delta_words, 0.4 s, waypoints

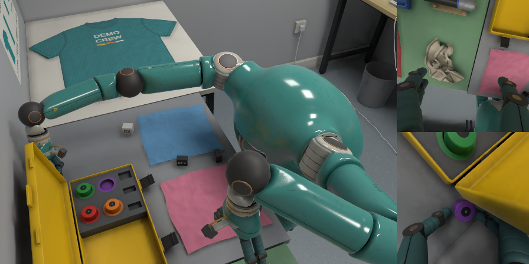R -455 880 670, 8 93 -37, -25 -34 -91, 43, tips 0 -31 146, 12 30 147, -12 29 146. L 79 677 361, 0 100 0, -48 0 88, 126, tips 0 75 145, 12 -74 147, -12 -74 147. Base. Camera 1689, 0 70 72, 100 0 0

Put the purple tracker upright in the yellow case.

R right 8 down 1 away 96 close 1t500500499i500500500m500500500 B500500500
